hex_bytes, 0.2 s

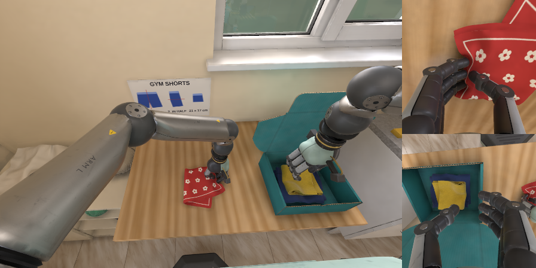R 330 474 266, 7 100 1, -100 7 -7, 33, tips 0 -26 145, 23 25 147, 0 25 147, -23 25 147. L 64 697 358, -5 100 -2, -96 -5 -26, 1, tips 0 8 142, 23 -9 145, 0 -11 145, -23 -10 145. Base. Camera 715, 0 75 66, 100 0 0

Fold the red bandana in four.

800800800800800800BC1800800800800800800800800800800800800800800800800800800FF38007ED7F9800814801800800800800810801800800800
